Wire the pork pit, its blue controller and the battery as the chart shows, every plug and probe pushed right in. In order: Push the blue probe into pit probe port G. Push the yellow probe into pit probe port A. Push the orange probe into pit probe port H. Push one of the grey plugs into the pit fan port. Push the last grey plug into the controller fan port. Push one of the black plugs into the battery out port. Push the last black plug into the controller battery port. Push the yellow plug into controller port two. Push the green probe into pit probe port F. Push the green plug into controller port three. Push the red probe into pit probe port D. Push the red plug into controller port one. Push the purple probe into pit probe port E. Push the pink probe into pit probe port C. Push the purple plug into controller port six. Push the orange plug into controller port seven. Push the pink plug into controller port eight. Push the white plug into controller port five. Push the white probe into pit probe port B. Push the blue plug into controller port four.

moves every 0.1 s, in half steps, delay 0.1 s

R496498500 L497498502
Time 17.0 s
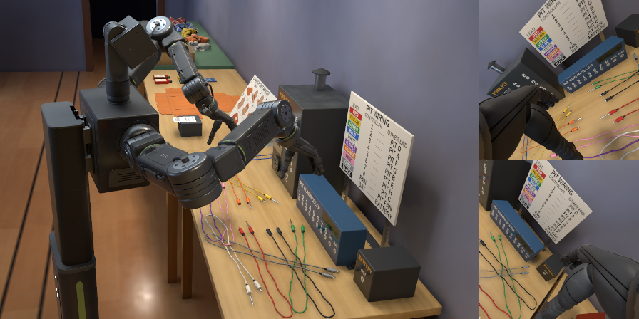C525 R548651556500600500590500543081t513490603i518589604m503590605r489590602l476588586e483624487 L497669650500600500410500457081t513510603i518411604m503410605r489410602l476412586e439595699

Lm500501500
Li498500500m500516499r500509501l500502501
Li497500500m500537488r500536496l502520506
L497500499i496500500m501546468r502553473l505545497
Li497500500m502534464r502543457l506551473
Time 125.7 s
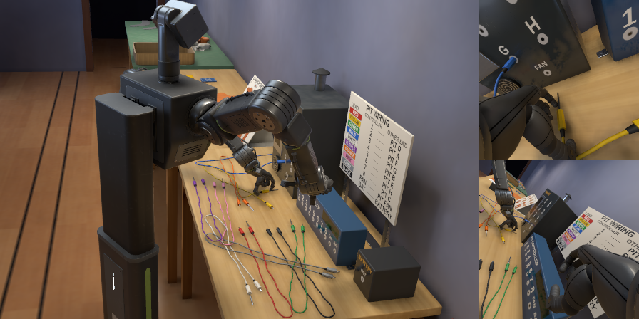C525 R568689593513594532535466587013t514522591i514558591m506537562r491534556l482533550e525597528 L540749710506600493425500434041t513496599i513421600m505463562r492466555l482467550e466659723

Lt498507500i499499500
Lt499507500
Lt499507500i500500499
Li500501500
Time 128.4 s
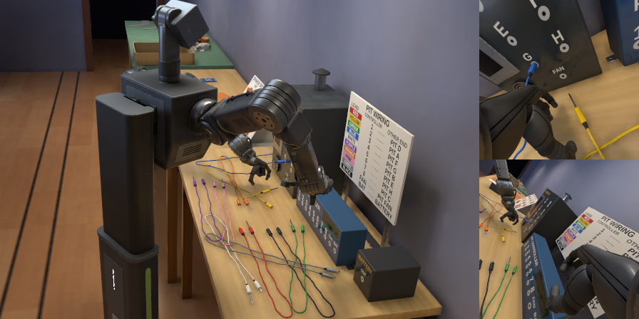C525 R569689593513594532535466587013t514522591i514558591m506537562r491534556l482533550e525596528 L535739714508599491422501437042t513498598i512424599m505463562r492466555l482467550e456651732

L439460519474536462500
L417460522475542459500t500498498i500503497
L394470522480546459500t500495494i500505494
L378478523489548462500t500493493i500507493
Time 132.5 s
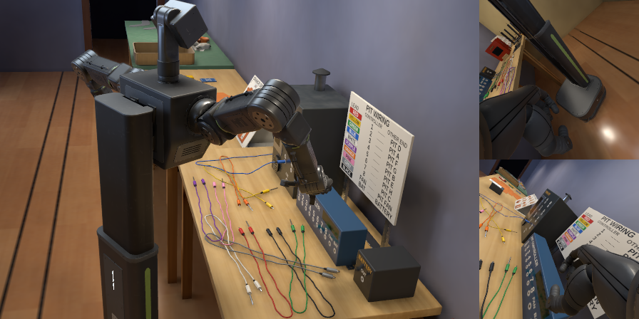C525 R568688593513594532535466587013t514522591i514558591m506537562r491534556l482533550e525595528 L398743725498599510462490592013t514479591i514443592m505464562r492466556l482467550e369631721

R500442500e499444503 L500442500e499444498
R500432500e496434505 L499432498e496436498
R500436500e498438504 L499436498e498438497
R499440498e498442501 L499440498e499442498
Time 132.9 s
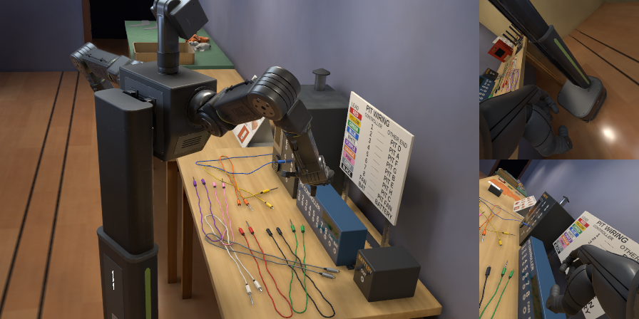C525 R568679593513594532535466587013t514522591i514558591m506537562r491534556l482533550e525585529 L398734726498599510462490592013t514479591i514443592m505464562r492466556l482467550e368622721

R499442498e500444500 L499442498e500444500
R499442498e500442500 L500442500e500442500
R500444500e502446499 L500444500e501444502
R500454500e505454497 L500454500e505452504
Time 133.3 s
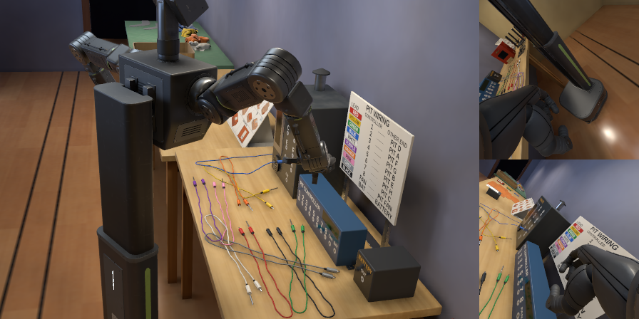C525 R568669593513594532535466587013t514522591i514558591m506537562r491534556l482533550e524576529 L398724726498599510462490592013t514479591i514443592m505464562r492466556l482467550e368612720

R500470500e507470496 L499470498e505468504
hold
hold
hold
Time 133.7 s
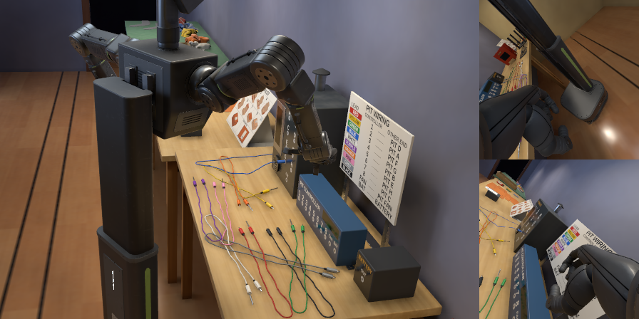C525 R568665593513594532535466587013t514522591i514558591m506537562r491534556l482533550e525572528 L398720725498599510462490592013t514479591i514443592m505464562r492466556l482467550e369608721

L500498500
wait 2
B500500499
R501500497 B500499495
B499499489
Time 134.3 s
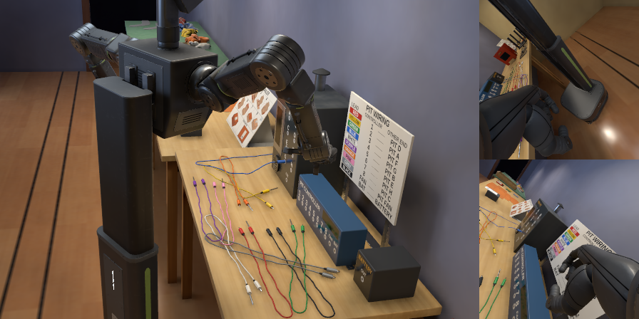C525 R568664592513594532536466587013t514522591i514558591m506537562r491534556l482533550e525572527 L399719726498599510462490592013t514479591i514443592m505464562r492466556l482467550e369608721

R501500497 B498498481
B498497474
B497496467
B496496460
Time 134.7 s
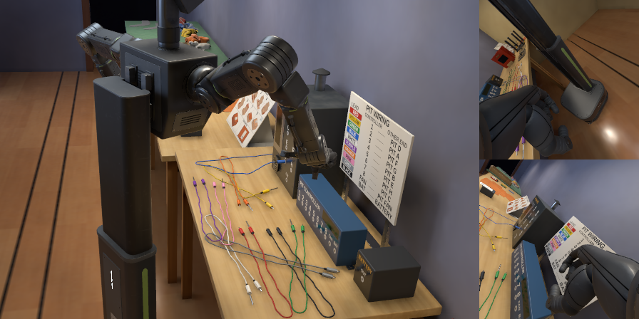C525 R566664582515594530542466584013t514522591i514558591m506537562r491534556l482533550e519572521 L407719727499599510469490594013t514479591i514443592m505464562r492466556l482467550e377608725

B496495453
B496494447
B495493441
B494493436
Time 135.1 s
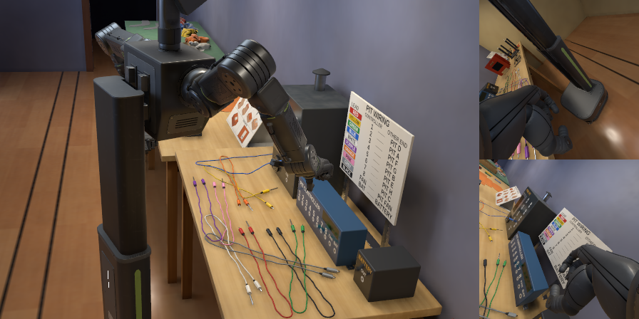C525 R560664561520594528554466577013t514522591i514558591m506537562r491534556l482533550e504572507 L425719729500599510483490598013t514479591i514443592m505464562r492466556l482467550e395608731

B494493431
B493492427
B493492423
B493491420
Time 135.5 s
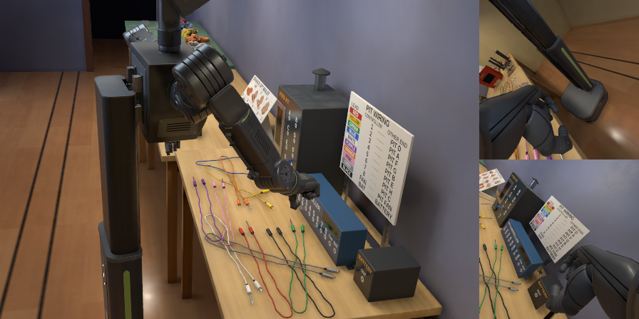C525 R546665534525594523569466564013t514522591i514558591m506537562r491534556l482533550e480572493 L449719726502599510504490599013t514479591i514443592m505464562r492466556l482467550e420608735

B492491417
B492491415
B492491414
B492491413
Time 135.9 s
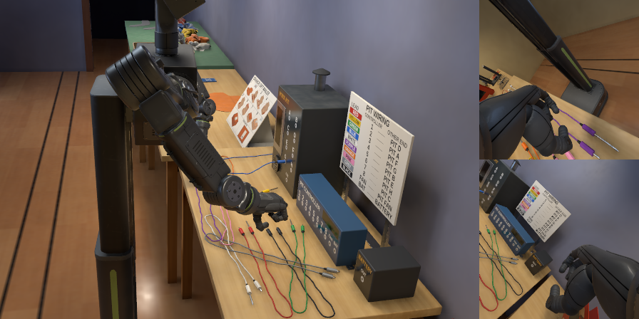C525 R523665506530594516582466545013t514522591i514558591m506537562r491534556l482533550e449572484 L476719717505599509529490595013t514479591i514443592m505464562r492466556l482467550e450608732

B492491413
B492491413
B492490414
B492491416
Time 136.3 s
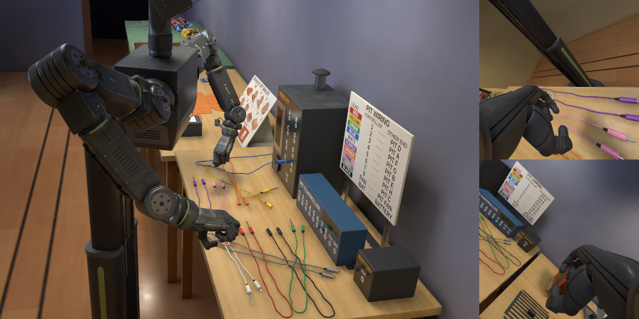C525 R493665485533594508591466523013t514522591i514558591m506537562r491534556l482533550e415572482 L501719701507599507552490585013t514479591i514443592m505464562r492466556l482467550e480608722

B493491419
B493492421
L498500501 B493492425
B493492429
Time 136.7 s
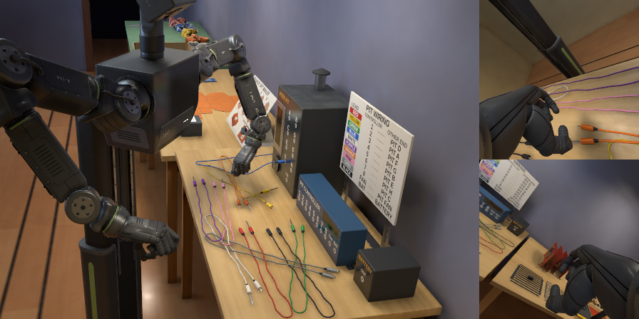C525 R462665473534594500594466501013t514522591i514558591m506537562r491534556l482533550e385572488 L519719681508599506570490571013t514479591i514443592m505464562r492466556l482467550e503608706

B494493434
B495494439
B495494445
B496494451
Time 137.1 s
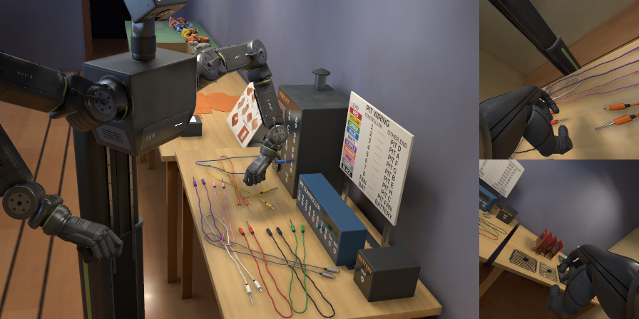C525 R436665469534594494593466484013t514522591i514558591m506537562r491534556l482533550e363572497 L530719663509599504582490557013t514479591i514443592m505464562r492466556l482467550e519608691

B496495457
B497496464
B497497471
B498498478
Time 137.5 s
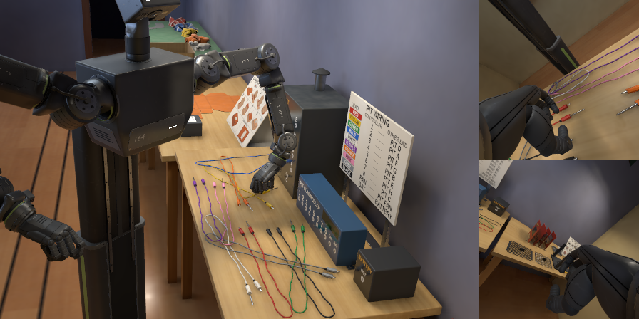C525 R420665468533594490590466474013t514522591i514558591m506537562r491534556l482533550e351572504 L534719651510599503587490548013t514479591i514443592m505464562r492466556l482467550e527608680

B499498485
hold
hold
hold
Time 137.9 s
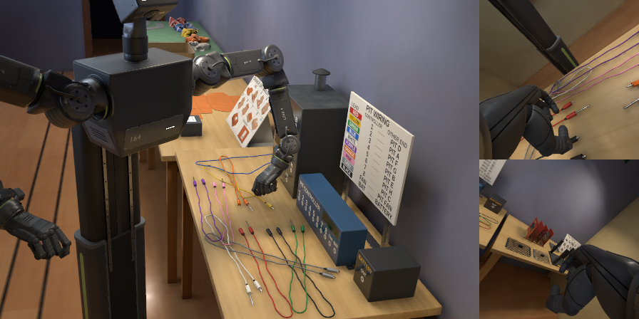C525 R416665468533594489590466472013t514522591i514558591m506537562r491534556l482533550e348572506 L535719648510599503589490545013t514479591i514443592m505464562r492466556l482467550e529608677

hold
hold
hold
hold
L498502515501506497500
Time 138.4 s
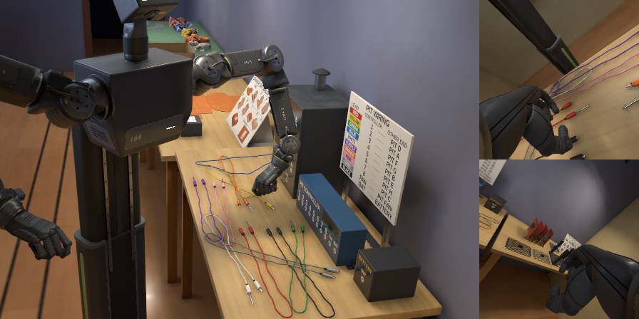C525 R416664469533594489590466472013t514522591i514558591m506537562r491534556l482533550e348572506 L535719648510599503589490545013t514479591i514443592m505464562r492466556l482467550e529608677

L498504536504514495500
L498508569510526489500
L496512598515536486500
L495516622520546483500
